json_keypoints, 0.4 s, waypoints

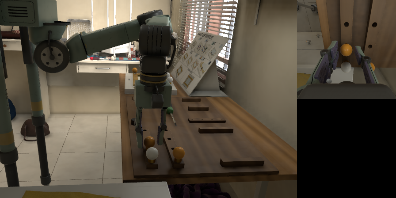R 548 -301 56, 0 0 -100, 100 6 0, 40. Base. Camera 492 -881 366, 7 94 -33, 100 -6 5
{"arm": {"points": [547.3, -301.2, 176.4, 517.6, -303.1, 56.3, 577.4, -299.4, 56.5]}, "base": [0.0, 0.0, 0.000]}

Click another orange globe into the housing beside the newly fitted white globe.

{"arm": {"points": [547.0, -301.1, 174.2, 537.4, -301.8, 54.1, 557.3, -300.6, 54.2]}}
